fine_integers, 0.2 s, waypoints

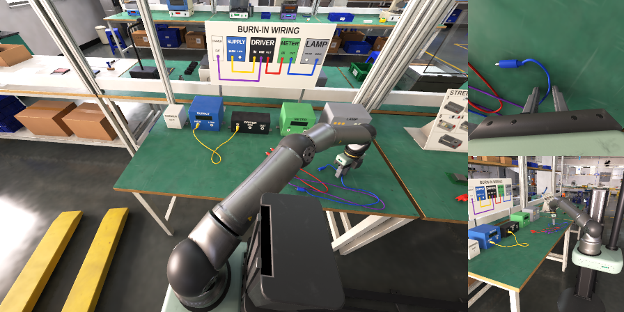R -503 -453 14, -5 9 -99, -89 -47 0, 26. Base. Head -84 48. Camera -60 71 660, 7 -67 -74, -99 -10 0
-50265,-45307,1414,-26392,15940,1417,2601,0,0,0,-14659,8333

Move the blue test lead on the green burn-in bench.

-50223,-45325,1504,-26416,15927,1425,2592,-4,1,0,-14632,8333
